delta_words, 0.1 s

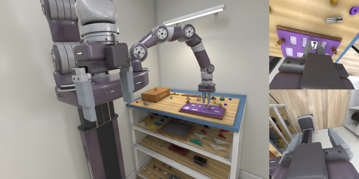R -59 90 263, 0 100 0, -65 0 -76, 94. L 459 341 853, 0 100 0, 77 0 -64, 20. Base. Camera 405, -3 23 97, 99 11 0

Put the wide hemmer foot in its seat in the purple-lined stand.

R left 1 tipaway 0 L left 6 up 18 away 42 ccw 7 open 30 B500500500
